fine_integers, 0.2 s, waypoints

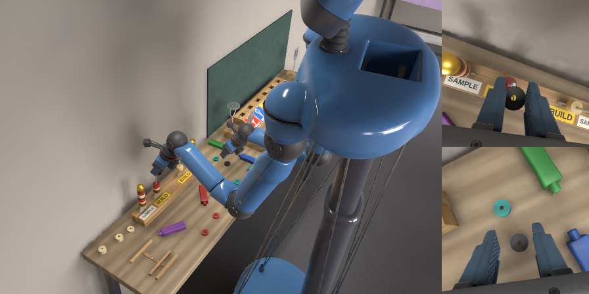R 424 -305 68, 44 -23 -87, -45 -89 0, 42. L 589 49 204, 49 -9 -87, -3 -100 9, 26. Base. Camera -54 1046 1296, 27 -72 -64, -93 -38 3
42383,-30506,6830,28447,-6786,7568,4171,58937,4941,20397,29477,-42,7697,2571,0,0,0

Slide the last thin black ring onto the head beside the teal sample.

42396,-30508,4502,28448,-6791,7556,4171,59996,4898,20167,29476,-43,7695,63,7,11,3
